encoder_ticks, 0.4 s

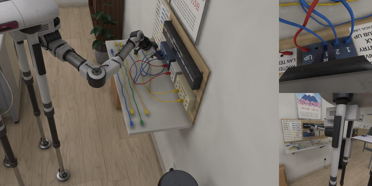R joints 80 80 -82 108 48 -71 52, 813 -278 921, 66 -27 -70, 39 92 1, 14. Torso joints 597. Base. Camera -211 -1331 1988, 47 55 -69, 81 -58 8
2964,2955,1111,3279,2595,1246,2644,14,597,0,0,2048

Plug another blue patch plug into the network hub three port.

2950,2951,1115,3253,2591,1256,2631,0,598,0,0,2048
